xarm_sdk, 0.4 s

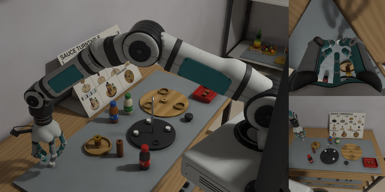R 639 352 76, 0 0 -100, 13 -99 0, 30, tips 0 -23 146, 22 -7 146, 14 19 146, -13 19 146, -22 -8 146. Base. Camera -256 758 931, 60 -58 -55, -70 -72 0
arm.set_servo_cartesian([639.1, 351.8, 76.2, -179.9, -0.3, 7.4])
arm.set_gripper_position(161)
arm.move_thumb(0.0, -22.8, 146.2)
arm.move_index(21.8, -7.3, 146.3)
arm.move_middle(13.8, 18.7, 146.2)
arm.move_ring(-13.3, 18.5, 146.3)
arm.move_little(-21.6, -7.5, 146.5)
base.move(0.0, 0.0, 0.0)

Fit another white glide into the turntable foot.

arm.set_servo_cartesian([647.3, 346.4, 38.1, -180.2, -0.1, 7.3])
arm.set_gripper_position(159)
arm.move_thumb(0.0, -22.4, 146.7)
arm.move_index(21.6, -7.2, 146.7)
arm.move_middle(13.8, 18.8, 146.2)
arm.move_ring(-12.8, 18.1, 146.8)
arm.move_little(-21.9, -7.6, 146.1)
base.move(-0.1, -0.2, 0.0)
